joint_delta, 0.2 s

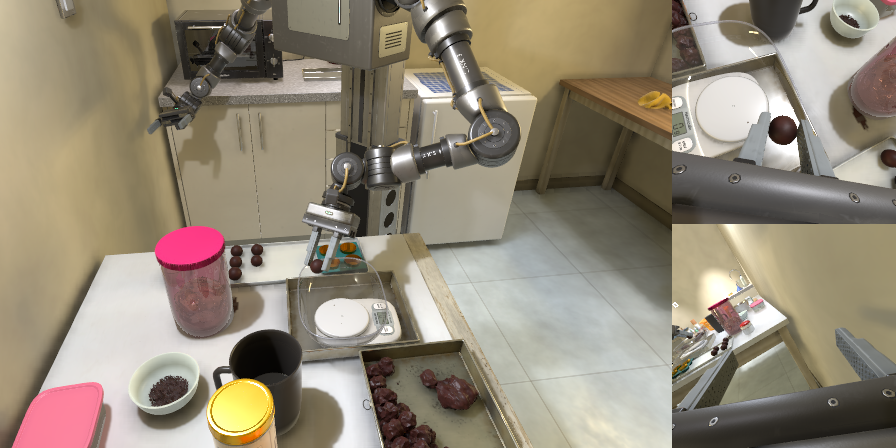R joints -33 52 -3 68 -1 65 -128, 317 -545 155, 82 57 -7, 54 -81 -23, 110. L joints 18 49 -64 112 16 -68 -109, 485 331 126, 65 18 -74, 27 -96 0, 31. Torso joints 891. Base. Camera 1024 855 711, -63 -55 -54, -66 75 1

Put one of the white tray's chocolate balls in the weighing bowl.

R500500500500500500500500 L469504550424453548569499 B500500500
